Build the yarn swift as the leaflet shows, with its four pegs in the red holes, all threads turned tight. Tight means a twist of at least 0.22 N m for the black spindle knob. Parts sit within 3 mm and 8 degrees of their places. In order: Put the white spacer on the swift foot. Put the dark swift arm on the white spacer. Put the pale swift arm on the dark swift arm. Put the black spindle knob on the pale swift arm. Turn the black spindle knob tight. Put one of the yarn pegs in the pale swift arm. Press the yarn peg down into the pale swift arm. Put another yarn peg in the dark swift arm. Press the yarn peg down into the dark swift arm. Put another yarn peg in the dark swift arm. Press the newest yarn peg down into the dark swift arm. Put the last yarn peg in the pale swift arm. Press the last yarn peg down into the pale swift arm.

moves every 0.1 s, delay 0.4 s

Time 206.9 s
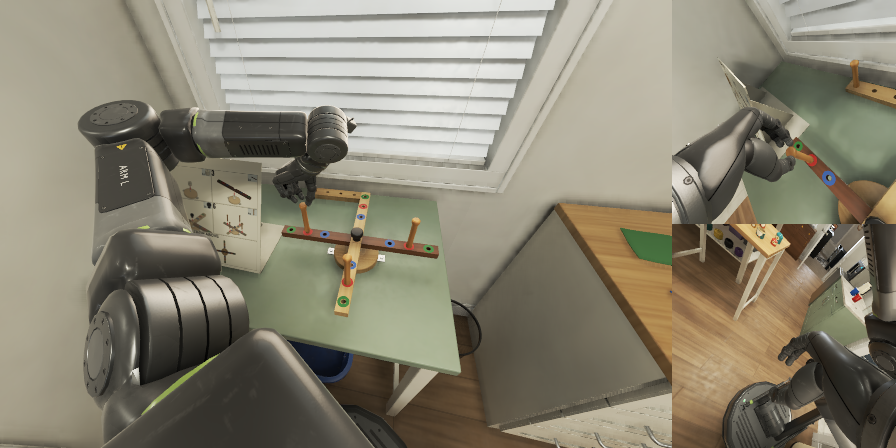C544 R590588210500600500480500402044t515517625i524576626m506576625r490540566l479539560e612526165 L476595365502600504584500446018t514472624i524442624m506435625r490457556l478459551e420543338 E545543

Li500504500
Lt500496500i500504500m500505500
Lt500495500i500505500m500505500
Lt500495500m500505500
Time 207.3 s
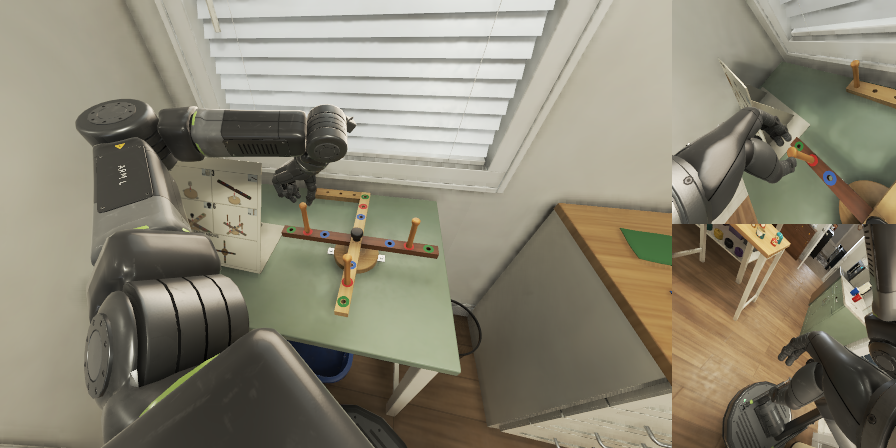C544 R590588210500600500480500402044t515517625i524576626m506576625r490540566l479539560e612526165 L476595365502600504584500445025t515473624i524433625m506433625r490459562l478460557e420542338 E545543

Lt500496500i500505500m500505500
Lt500495500i500505500m500505500
Lt500495500i500505500m500505500
Lt500495500i500505500m500505500
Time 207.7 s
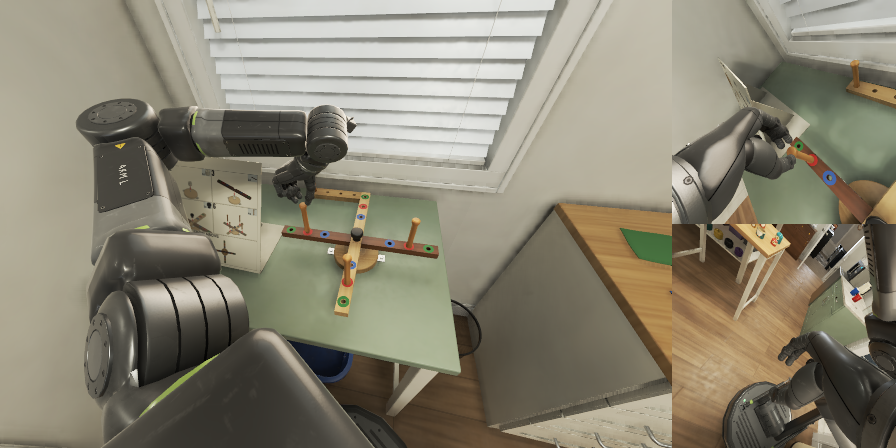C544 R590588210500600500480500402044t515517625i524576626m506576625r490540566l479539560e612526165 L476595365502600504584500446015t515469624i524438625m506439625r490460566l478461559e420542338 E545543

Lt500495500i500505500
L500501499t500496499i500502499m500502499
L500503499t501484494i498508497m500508496r500499498l501500499
L500506499t503471486i496514494m499514492r500500497l501500497
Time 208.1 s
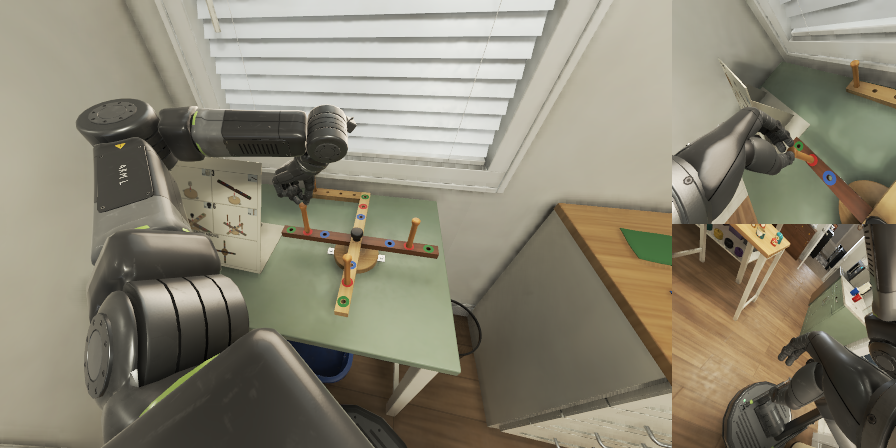C544 R590588210500600500480500402044t515517625i524576626m506576625r490540566l479539560e612526165 L476595365502600504584500446002t515463625i524445625m506446626r490460566l478461559e420542338 E545543

L501508500t504469484i496516493m499515491r500500497
L501511500t504470484r500500497l501500497
L501514500t506466480i497518491m499515490r500500497l501500498e501507502
L501513500r500500497l500500498e501508502
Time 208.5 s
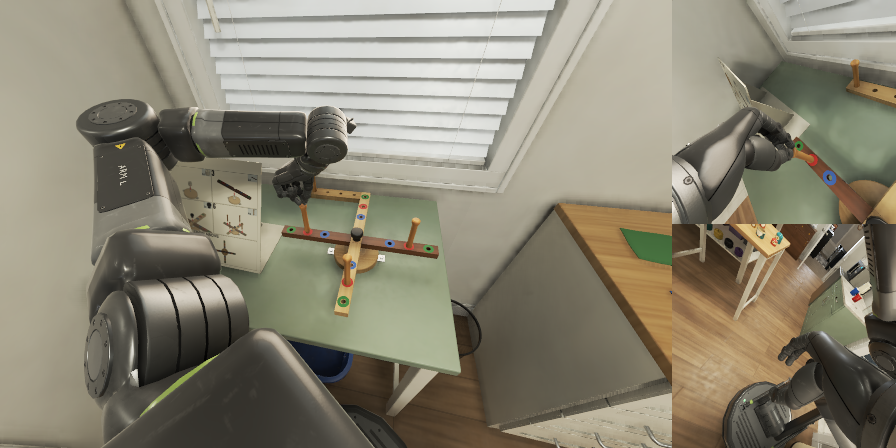C544 R590588210500600500480500402044t515517625i524576626m506576625r490540566l479539560e612526165 L476595365502600504584500445000t515457624i524449625m506450625r490460565l478461559e420543338 E545543

Lr500500497l500500498
L500505500m499515491r500500497l500500498
L500500501l500499498
L500496501r499499498l500499498
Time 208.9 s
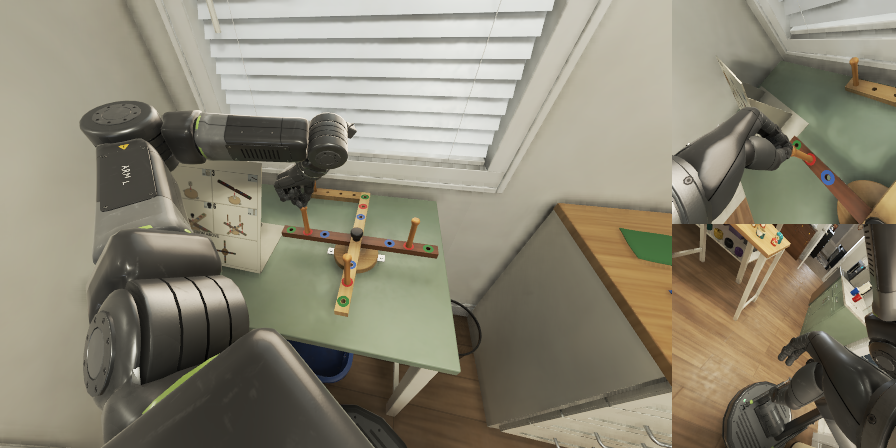C544 R590588210500600500480500402044t515517625i524576626m506576625r490540566l479539560e612526165 L476598365502600505584501445000t514455623i520449625m505452624r490460561l479460555e420544339 E545543

L500492501t504471484i496515493m499513492
L500488500t504473485i496515493m499512492r500498499l500499499e501494499
L500485499t504474486r500498500e501489498
L500487499t504472485i497518492r500498500e501489498
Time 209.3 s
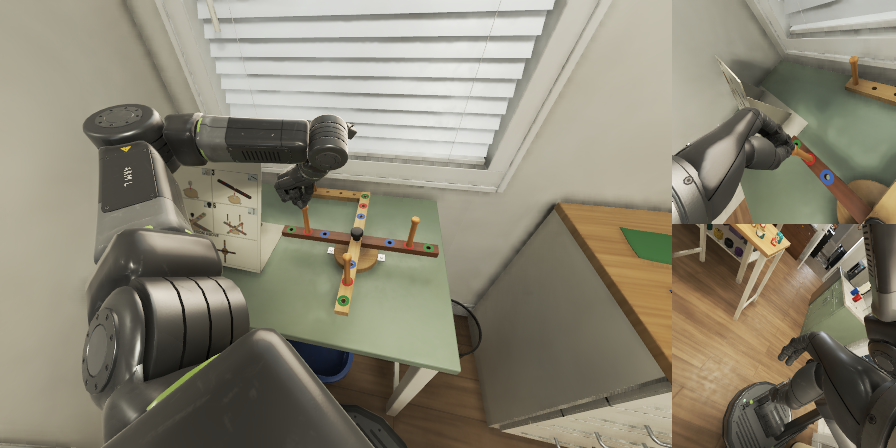C544 R590588210500600500480500402044t515517625i524576626m506576625r490540566l479539560e612526165 L476598365502600505584500445000t515454623i523451625m506453624r491460558l479460553e420544339 E545543

L500492500t505470483i498519491m499513492e500492498
Lt504474486i498517492m500511493r500499498l500499499e499497499
L501499500t501486493i498509496m499506497l500499498
Lt500492496i499506498m499503499r500499498
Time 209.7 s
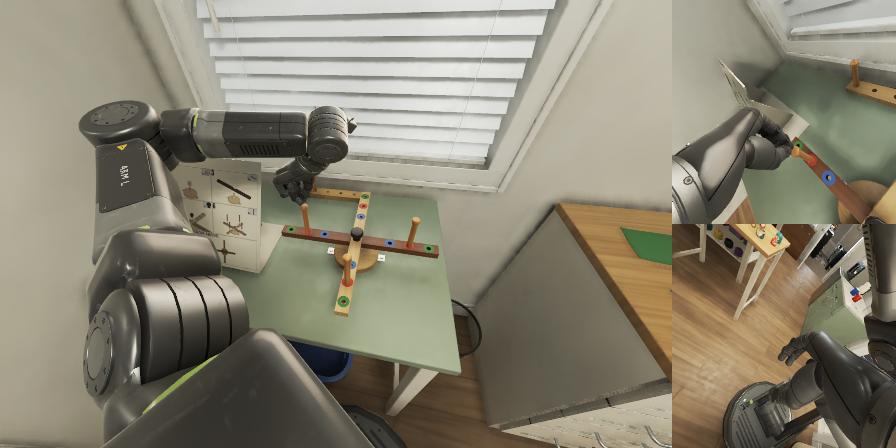C544 R590588210500600500480500402044t515517625i524576626m506576625r490540566l479539560e612526164 L476595365502600504584500446000t515453623i521448626m505453624r490459557l478459551e420542338 E545543

Lt500496498i500504499m500501500r499499498l500499498
Lt499502500i500501500m501498501
L501496503t499506500i501497500m500495501r499500500l500500501
L501491508t499516501i502487501m500484502r501504503l501501503
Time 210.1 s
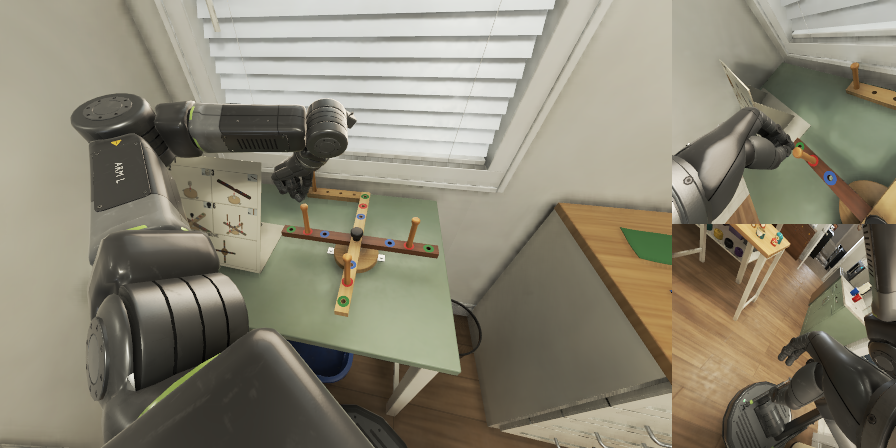C544 R590588210500600500480500402044t515517625i524576626m506576625r490540566l479539560e612526165 L476593365502600504584500445000t515453623i523449626m504453624r490457556l478458550e420541337 E545543

L501493522501500500500t499526501i502475502m500473503r501503511l502504508
L500499538t500524500i500478500m501480500l501503506e506502504
L500506550501500499500t500515500i498486499m501486499r500500507e508505506
L500508556m501495499l500500502e512505508
